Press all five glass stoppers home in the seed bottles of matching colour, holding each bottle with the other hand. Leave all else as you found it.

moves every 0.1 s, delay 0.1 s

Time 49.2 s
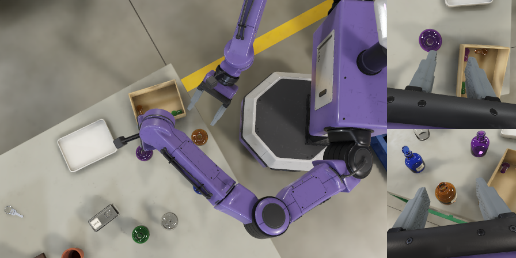C583 R499785298454557432417500556072e550712404 L456784285474596502480493598045e537735229

L487535546500494485500
L488540541500494485500
L489541538499495486500
L493532527499496491500
L497517514500498496500
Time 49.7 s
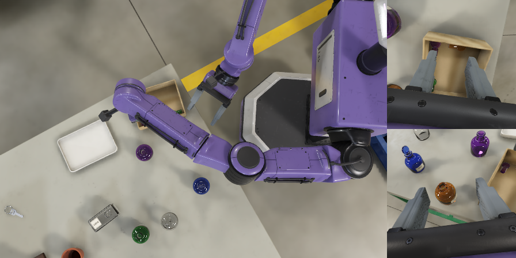C583 R499785298454557432417500556072e550712404 L450800306498600500470499595045e525743261

hold
L499500498
hold
hold
hold
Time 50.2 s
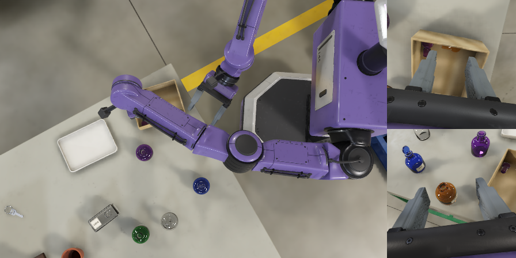C583 R499785298454557432417500556072e550712404 L450803308500600501469499595045e525747269

hold
L502506499500500500503
L503513500
L502521500
L500525500
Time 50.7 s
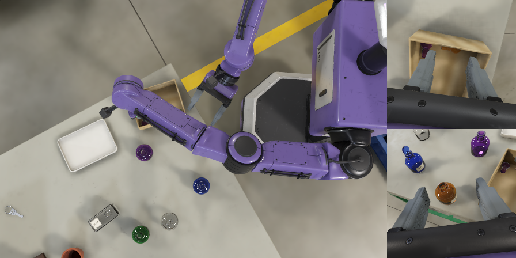C583 R499785298454557432417500556072e550713404 L450806308500600500469500595048e524748268

L500525500
L500521500
L501516500
L500512500
L500508500
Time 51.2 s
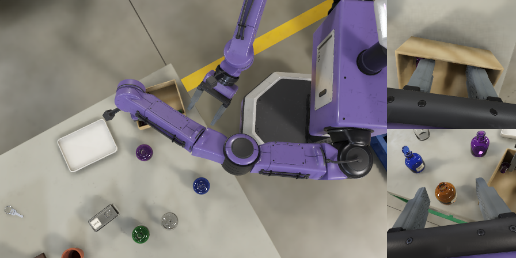C583 R499785298454557432417500556072e550712404 L450815308500600500469500595048e524753268

hold
hold
hold
L501499500500500500486
hold
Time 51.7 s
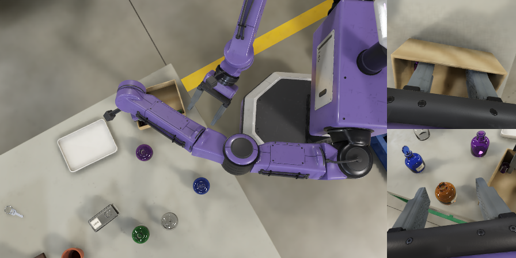C583 R499785298454557432417500556072e550713404 L450817308500600500469500595037e524754268

L500500500
hold
hold
hold
L501491501
L501480500
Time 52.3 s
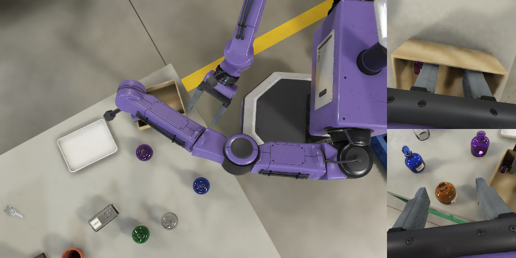C583 R499785298454557432417500556072e550713404 L450817308500600500469500595037e524754268

L503466499
L506458495500502500500
L507458479500507500500
L508465460500513500500
L508475444500518499500
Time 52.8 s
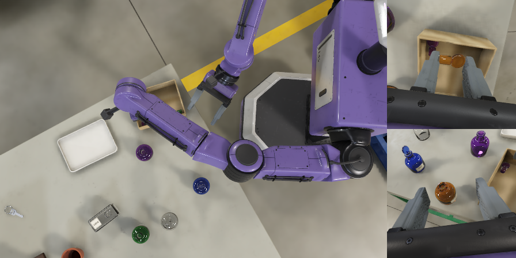C583 R499785298454557432417501556072e550713404 L453800301499600500476500597037e525743258

L508483438500520499500
L508491436500520499500
L509497436499520499500
L509500435499520499500
L509501434499520499500
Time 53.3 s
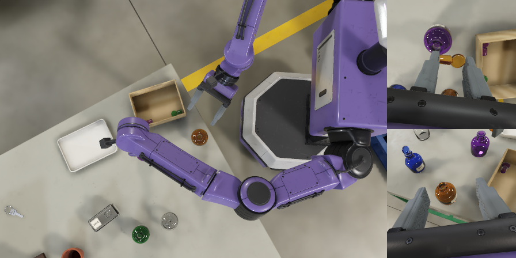C583 R499785298454557432417500556072e550713404 L456795276500600500505500600037e531739240

L508501434500520500500
L508504436500520500500
L508511440500520500500
L507521443500520499500
L506531449499520500500
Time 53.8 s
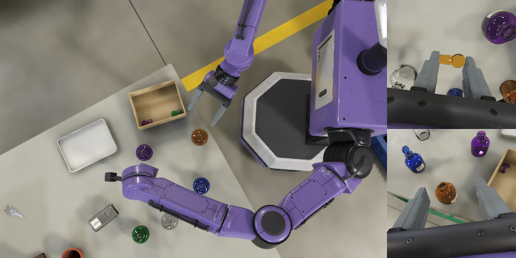C583 R499785298454557432417500556072e550713404 L460798247500600501536500593037e540739223

L505538455499518500500
L504540469500513500500
L503537482500507500500
L501528493
L501519498
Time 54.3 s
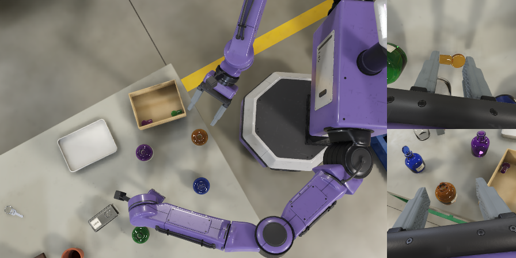C583 R499785298454557432417500556072e550713404 L462814231500600500555500583037e544746216

L500509500
hold
hold
hold
R499512488 L501500501500500500510
R499524476 L501499501500500500512
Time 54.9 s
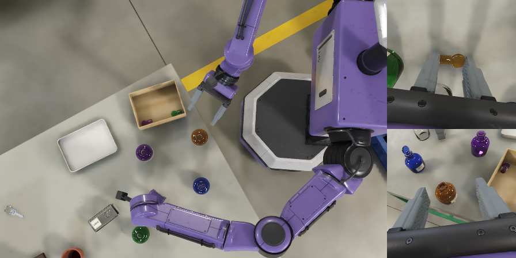C583 R499785298454557432417500556072e550713404 L462818230500600500556500583037e543748216

R499533467 L500493500
R499532468 L499486499
R500521478 L499481500497494502500
R501509490 L500482501494488505500
L501488502490479509500
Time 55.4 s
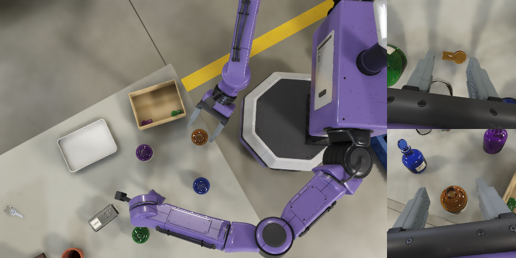C583 R499798286455558432417501556072e540725394 L462813230498600498552502585049e545745215

L500494502488473512500
R500500500 L499498501487469515500
L499500501488468517495
L499499502489468519500e504501496
L500498502490469521496
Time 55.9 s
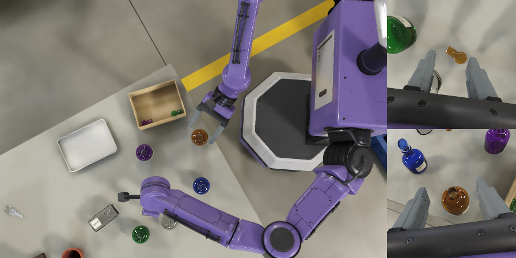C583 R499798285454557432417500556072e540725394 L462811231485596478513524596044e547744213

L500498502491470522500
L500498502492471524496
L500498502494472525500
L500497503495473527500
L500497502495475528500
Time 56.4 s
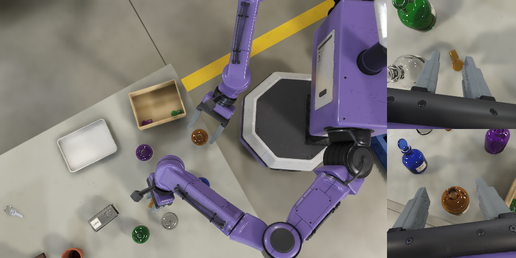C583 R499798286454557432417500556072e540725395 L461810232469583454458531585036e547744213

L500497503496476529500
L500497503497477530500
L500497503498480530500
L500497502499487521500
L501499501499494510500
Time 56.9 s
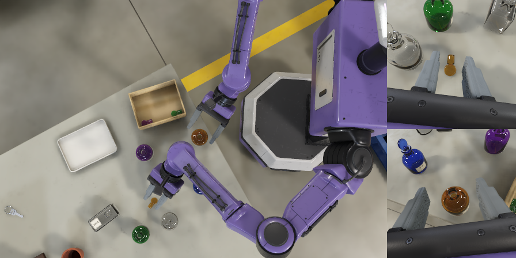C583 R499798286454557432417500556072e540725394 L461809233456562435420507560036e544745216

hold
L500500500
hold
R500502500 L500500500
R499511498 L500505498500501500500
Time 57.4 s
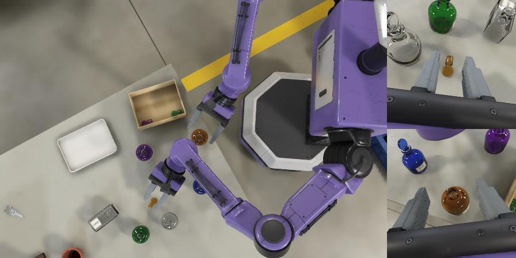C583 R499798286454557432417500556072e540725394 L462808233454557432417500556036e543745217

R497521495 L499511496500502500500
R495530492 L498514495
R494533491e489528489 L498514496500502500500
R495530492 L499512498
R497524495 L500509499
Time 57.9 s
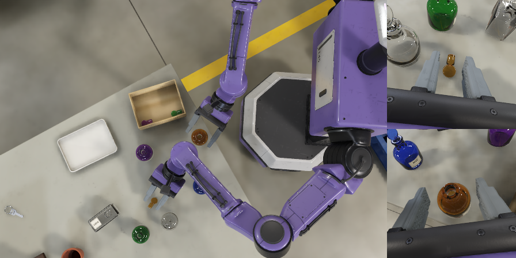C583 R497809283455558432417501556072e536736391 L461813231452557433418500558036e543748216

R498514498 L500505500
hold
hold
hold
R500499500500500500460 L501500500500500500464
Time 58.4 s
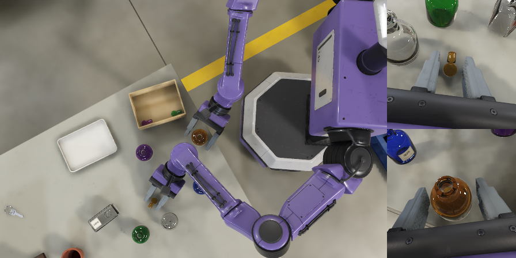C583 R496814282454557432417500556072e535740390 L461815231452557433419500558036e543748216

R500500500500500500460
R500500500500500500460
R500500500500500500490
R500500500500500500490
R500500500500500500490
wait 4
L501487502502500500500
L503475504505499501500
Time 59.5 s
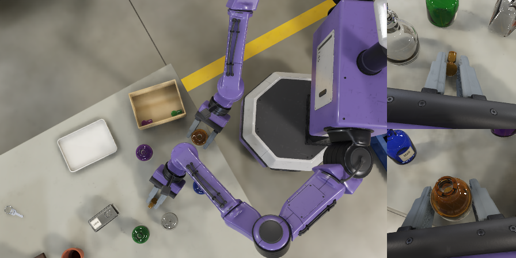C583 R496814282454557432417500556055e535739390 L461815231452557433419500558020e543748216

L509472513515499503500
R501500500 L515479521525498505500
L520486528534497506500
L522489532538495505500
L524489534540494502500
